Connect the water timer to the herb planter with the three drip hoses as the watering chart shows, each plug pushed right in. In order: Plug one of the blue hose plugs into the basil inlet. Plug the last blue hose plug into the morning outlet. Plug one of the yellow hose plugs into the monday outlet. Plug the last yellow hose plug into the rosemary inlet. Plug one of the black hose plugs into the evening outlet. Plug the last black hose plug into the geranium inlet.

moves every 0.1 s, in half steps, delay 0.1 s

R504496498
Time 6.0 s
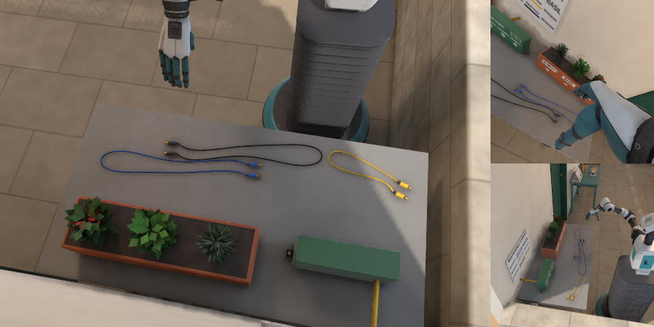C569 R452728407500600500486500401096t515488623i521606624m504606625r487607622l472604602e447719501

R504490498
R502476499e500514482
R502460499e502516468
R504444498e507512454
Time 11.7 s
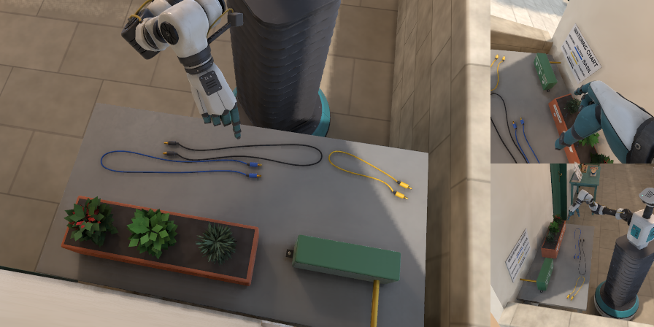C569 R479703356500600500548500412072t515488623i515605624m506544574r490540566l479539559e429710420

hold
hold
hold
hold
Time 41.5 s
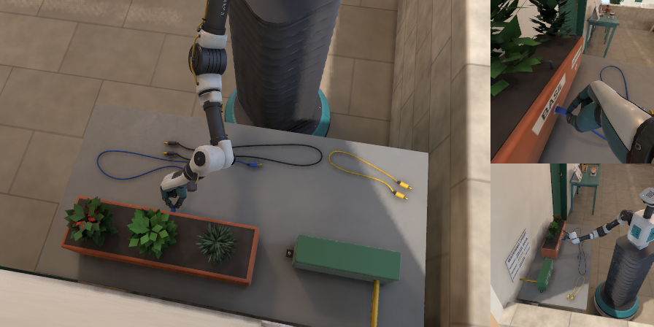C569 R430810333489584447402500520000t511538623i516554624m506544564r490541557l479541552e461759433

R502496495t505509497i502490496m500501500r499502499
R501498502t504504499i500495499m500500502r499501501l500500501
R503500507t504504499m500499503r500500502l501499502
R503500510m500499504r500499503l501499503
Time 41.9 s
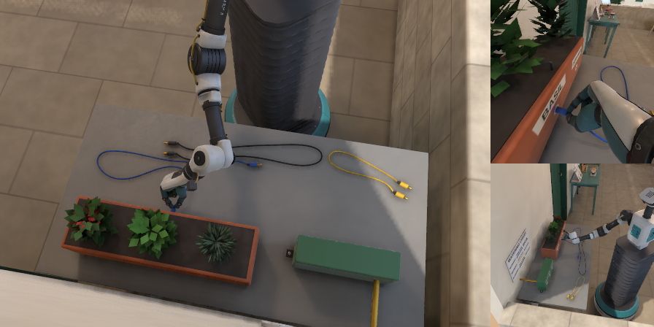C569 R430810333489584447402500520000t513538623i516554625m506545565r490542557l478541552e461759433

Ri501494498r500499503
Rm500500502
Rt501506499l500500501
Rm500500501
hold
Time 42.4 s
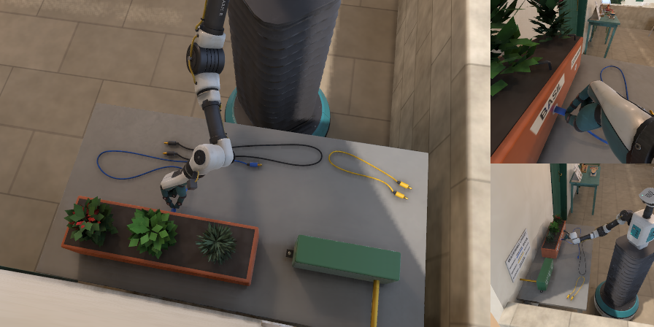C569 R430810334489584446402500519000t515538624i517553625m506544568r490541561l479540555e459760435

Rt500504499i500496499m500500501r500500501
Rt500497500i500504500m500500502r500500502l500500502
Rt500491500i499511500m500500502r500501503
Rt500489500i499514500m500500502r500501503
Rt499490500m500500502r500500502l500500502
Rt500495500m500500502
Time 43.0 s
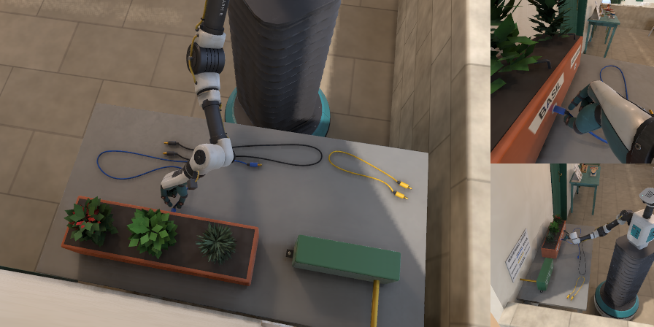C569 R430810334489584447402500519008t515530624i516563625m506544571r490542564l478540557e459760435

Rm500500502r500499501
Rm500500502l501499501
R502486508r500499501
R505470520
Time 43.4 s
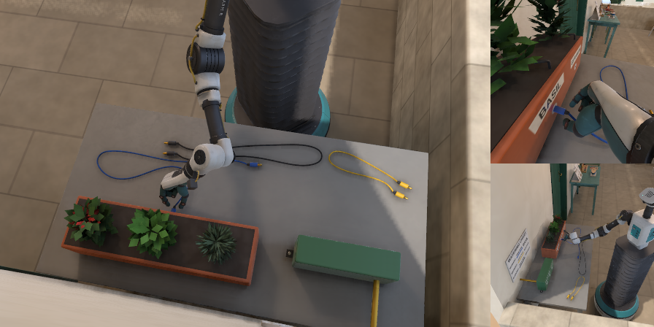C569 R430810334489584447402500519016t515525624i516568625m506544573r490541565l478540559e459760435

R508456536
R510448548
R510450553
R512456552
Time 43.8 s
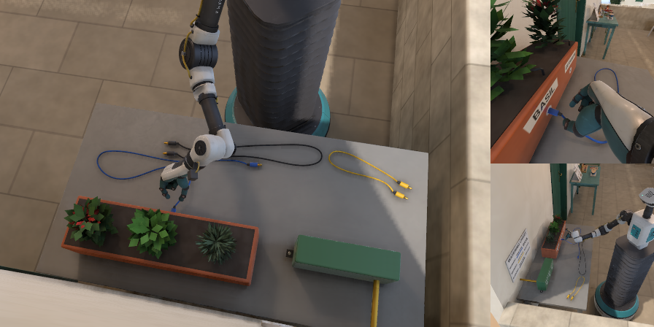C569 R431803340489584446402500520016t515525624i515568625m506544574r490540566l479539559e452760441

R510468540
R505482520
hold
hold
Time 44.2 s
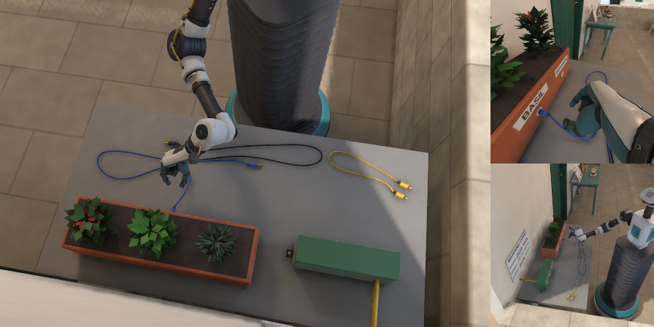C569 R432797348489584446402500519016t515525624i515568625m506544574r490540566l479539559e445759447

hold
hold
hold
R510492511500484500500
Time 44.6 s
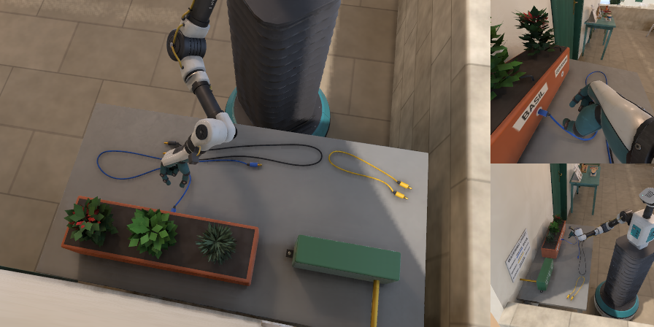C569 R432797348489584447402500519016t515525624i515568625m506544574r490540566l479539559e445759447

R520488519500468500500
R528488526498460501500
R534490530497458499500
R537494531499458498500
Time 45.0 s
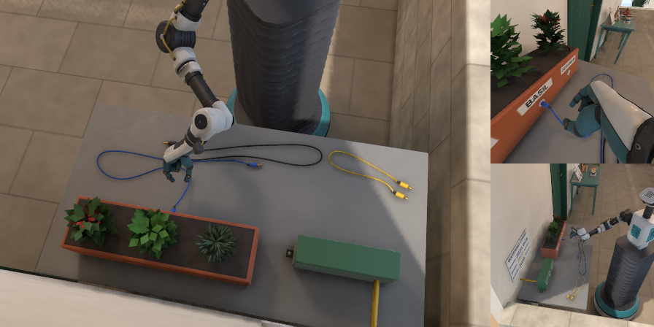C569 R437796351500584445400500499016t515525624i515568625m506544574r490540566l479539559e437756453

R541496529500458500500
R542500527500458500500
R541502525500458500500
R541504525499456498500
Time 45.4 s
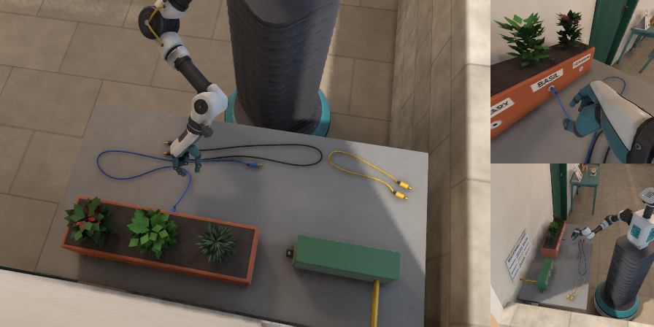C569 R445796357516583447405500470016t515525624i515568625m506544574r490540566l479539559e425748460

R541506525499458498500
R543506524499458498500
R543506521500458500500
R543508519500458500500
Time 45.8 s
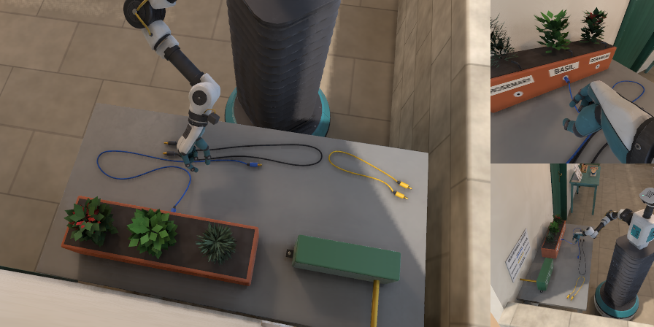C569 R453797362532583454417500444016t515525624i515568625m506544574r490540566l479539559e417737463

R543512519500458500500
R542512518499458498500
R542514518499458498500
R541516516500458500500
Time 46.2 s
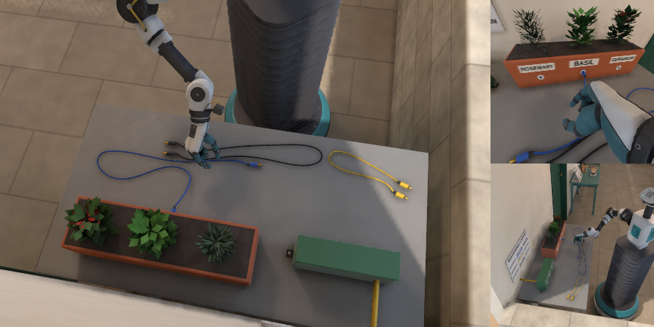C569 R462800367544583464437500422016t515525624i515568625m506544574r490540566l479539559e413731464

R543518515500458500500
R544518512499458498500
R541520511499458498500
R537520509499460498500
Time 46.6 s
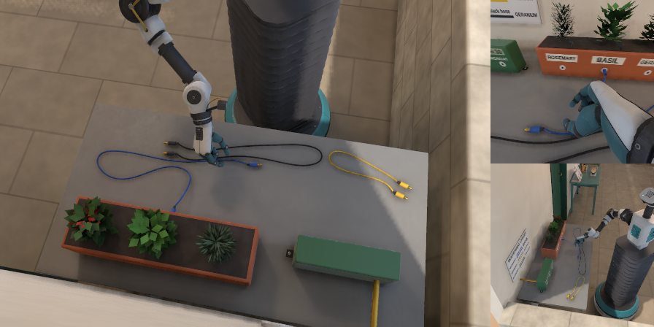C569 R470804370553582479462500407016t515525624i515568625m506544574r490540566l479539559e414734466

R533520504500460500500
R527518500500464500500
R520514499500470500500
R511508499500482500500
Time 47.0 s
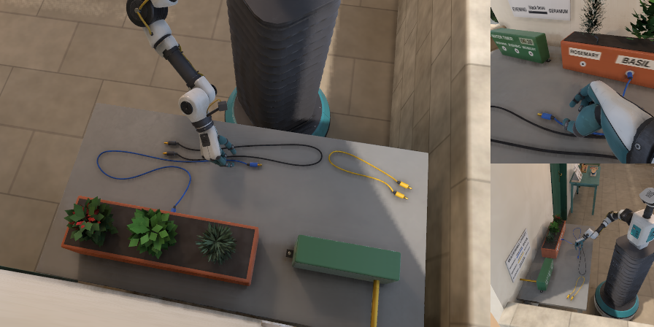C569 R476808372557582493487500401016t515525624i515568625m506544574r490540566l479539559e418740467

hold
R503498501
hold
hold
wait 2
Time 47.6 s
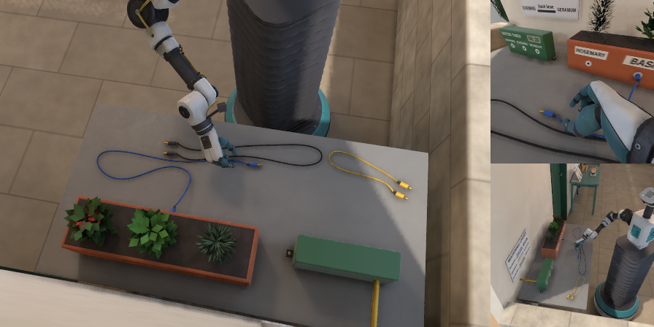C569 R477809372558582496493500400016t515525624i515568625m506544574r490540566l479539559e418740466

R502498499
R504498498
hold
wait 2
R530514499
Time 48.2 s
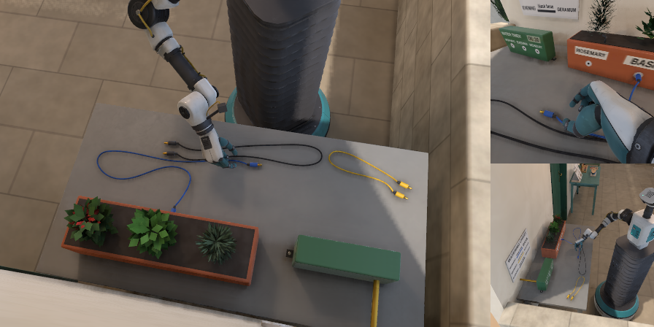C569 R477809371558582496493500400016t515525624i515568625m506544574r490540566l479539559e419741466

R558530496
R572540497500502500500
R563540497
R539534499501500502500
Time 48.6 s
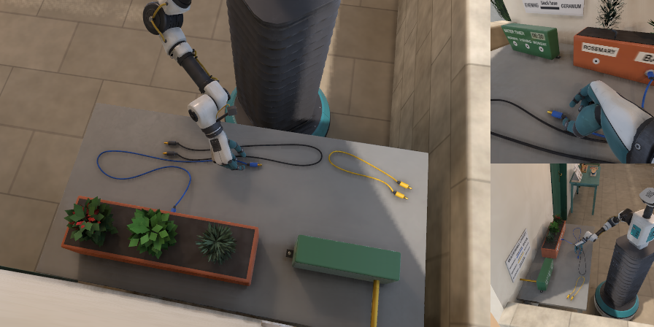C569 R486815371558582496492500400016t515525624i515568625m506544574r490540566l479539559e429754469

R520524499
R504512500
hold
hold
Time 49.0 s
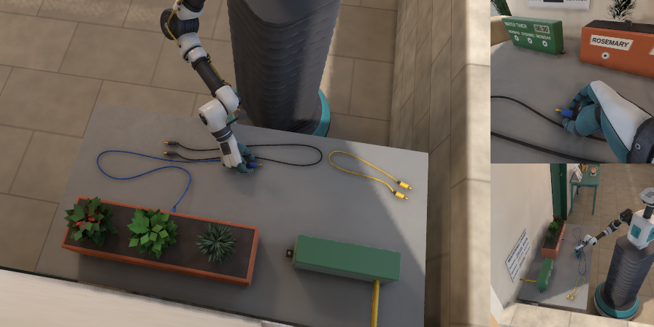C569 R491820371557582496493500400016t515525624i515568625m506544574r490540566l479539559e438761470

R503498501t500504500i500497500
hold
Rt500504500i500496500
Rt500504500i500496500
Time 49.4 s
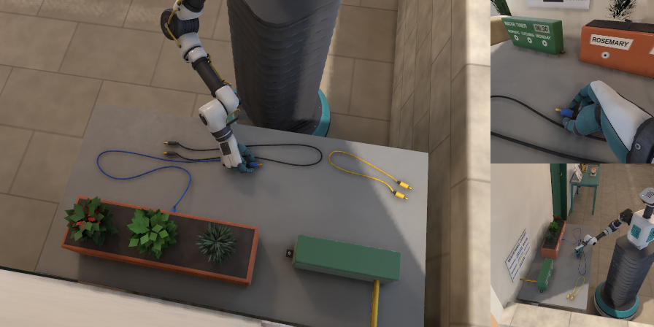C569 R491821371557582496492500400012t515528624i516566625m506544574r490540566l479539559e438761471

Ri500496500
Rt500503500i500496500
Rt500503500i500496500
Rt499503500i500496500
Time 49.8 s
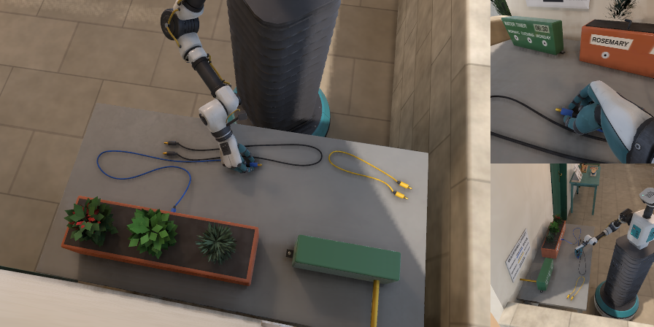C569 R491821371557582496492500400006t515532624i516562625m506544574r490540566l479539559e438761471

Rt499501500
Rt500505498i501495498m500500499
Rt501511496i502489496m500500497r500500497l500500498
Rt502516494i503486494
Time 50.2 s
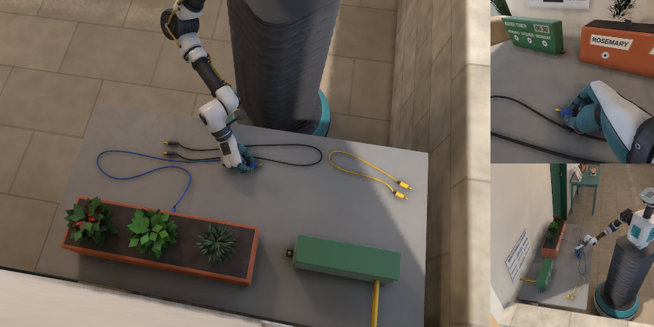C569 R491820371557582496492500400004t515533624i516559625m506544574r490540566l479539559e438761471

Ri502486495m500500497r500500497l501500497
Rt502516495i502485495m500500497r500500497
Ri502485494m500500497l501501498
Rm500500497r500500497l500500498
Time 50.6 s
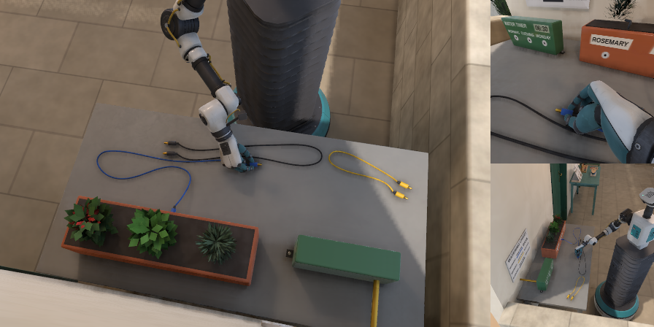C569 R491821371557582496492500400001t515535623i516558625m506544570r490540562l479539556e438761471

Ri503484494m500500497l500500498
R502496499t502517494m500500497r500501497l500500498
R502492499i502485494m500500497l500501498
R503484501m500500497r500501498l500501498
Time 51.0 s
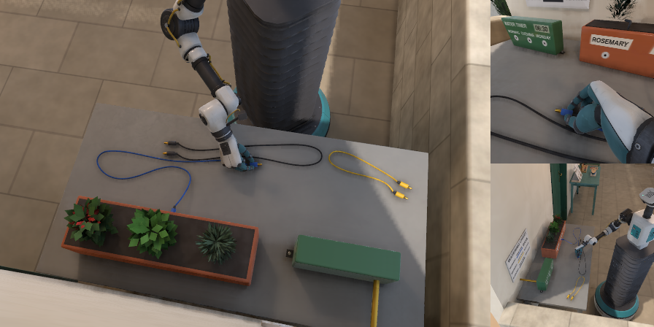C569 R491820371557582496492500400001t515535624i517558625m506544566r490540559l479540554e438761471

R501474502
R503450501t503517494m500501498r500501498l500501499
R502428499
R502414499
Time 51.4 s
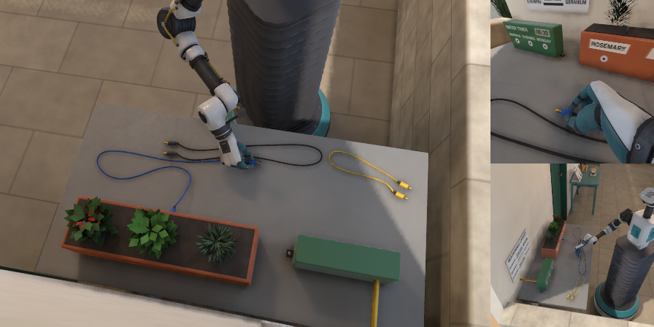C569 R491815371557582496492500400001t515535624i516558625m506545563r490541557l478541552e434758470

R503416501r499502499
R503444501
R503476501
hold
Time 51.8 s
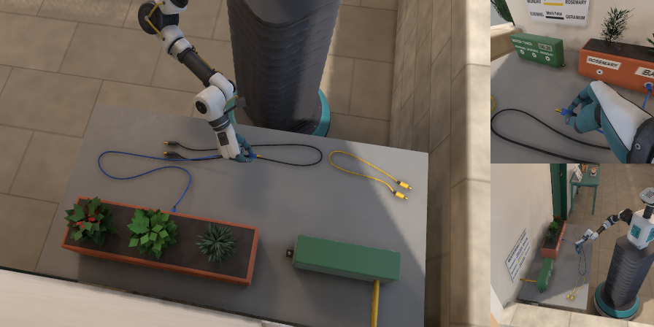C569 R491800371557582496492500400002t515535624i516558625m506545563r490543556l478541551e424747466

hold
hold
B502501502
B508503507
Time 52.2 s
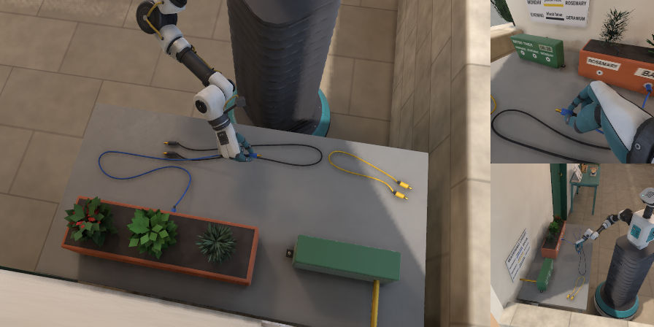C569 R491800371557582496492500400002t515535624i516558625m506545563r490543556l478541551e423747465

B517506514
B526509522
R510500493 B533513529
B539516534
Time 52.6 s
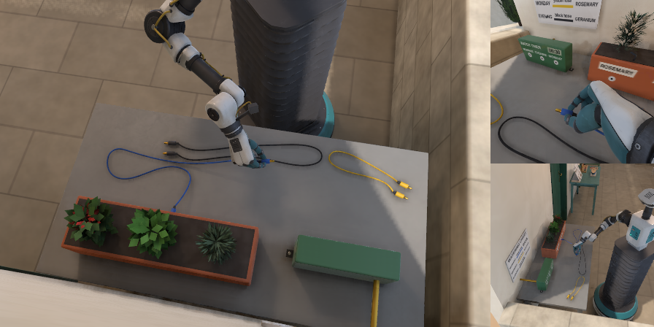C569 R504800363558582499498500400002t515535624i516558625m506545563r490543556l478541551e431747456

B544517538
B546518540
B548520542
B547519542
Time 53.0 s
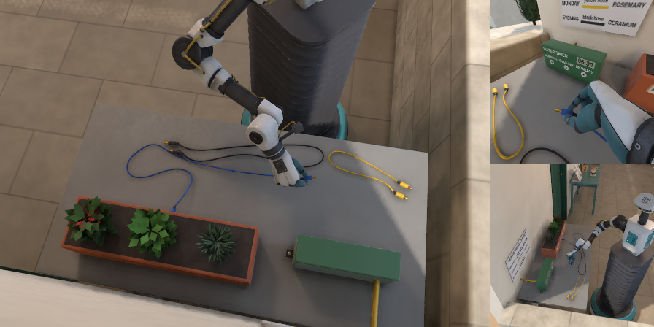C569 R537800348557582506509500400002t515535624i516558625m506545563r490543556l478541551e452747434

B546518540
B542517536
B537515532
B529511526
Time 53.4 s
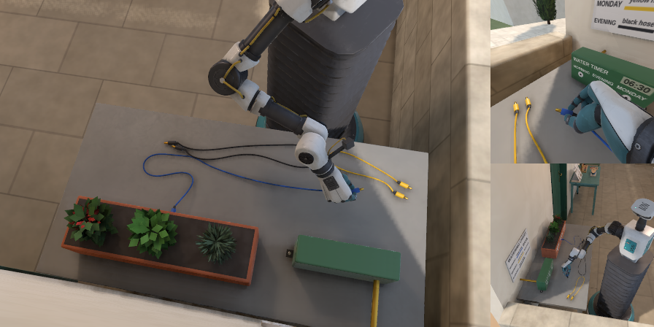C569 R572800338556582512521501402002t515535624i516558625m506545563r490543556l478541551e478747412

B522508520
B514505512
hold
hold
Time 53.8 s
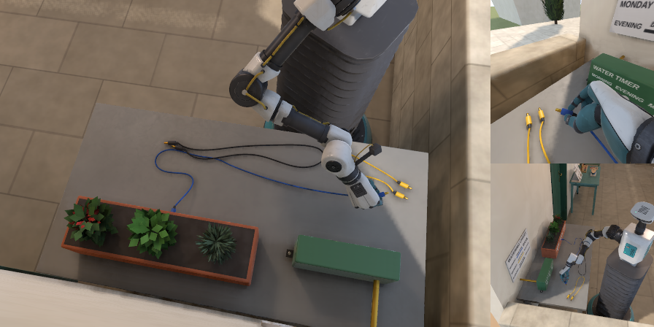C569 R588800335555582515526500403002t516535624i516558625m506545563r490543556l478541551e492746402

B500500500
hold
hold
hold
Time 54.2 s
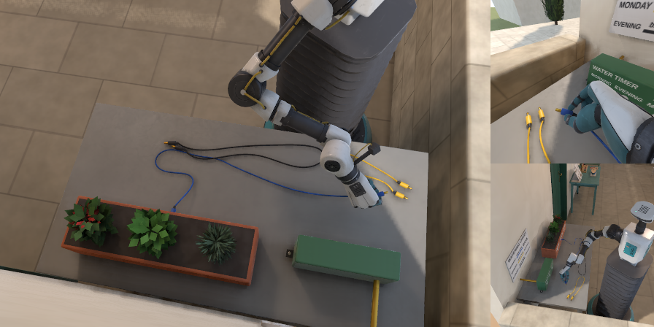C569 R587800335555582515526500403002t516535624i516558625m506545563r490543556l478541551e492747402

hold
hold
hold
hold
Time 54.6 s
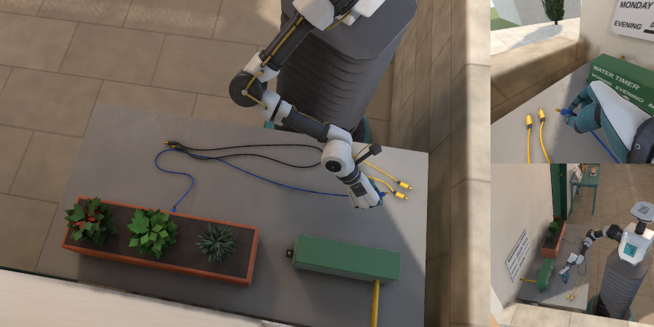C569 R587800335555582515526500403002t516535624i516558625m506545563r490543556l478541551e492747402

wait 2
R503498501500502500500
R501498497500516500500
R500496491500530500500
R500498487500538500500
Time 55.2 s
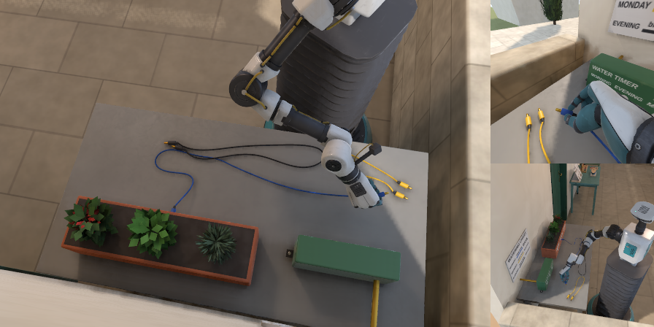C569 R587800334556582513522500403002t516535624i516557625m506545563r490543556l478541551e493748403

R501500484499540503500
R502502481499540503500
R502504481500540500500
R500506482500540500500
